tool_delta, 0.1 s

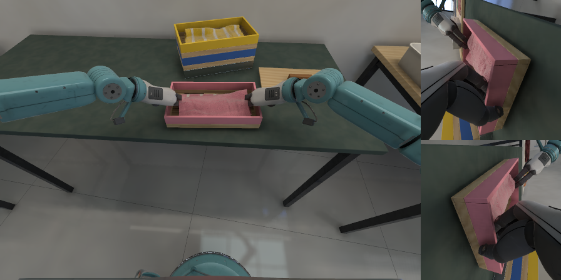R 159 425 458, 1 76 65, -100 0 1, 5, tips 15 37 125, 21 58 125, 4 57 126. L -139 425 459, 0 77 64, -100 0 1, 6, tips 15 -34 124, 21 -56 125, 4 -55 126. Base. Head 0 55. Camera 468, 0 82 57, 100 0 0

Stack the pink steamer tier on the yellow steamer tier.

R500500500500500500495t500510497i500492498m501494499 L500501500500500500496t500498500i500504500m499499499 B500500500
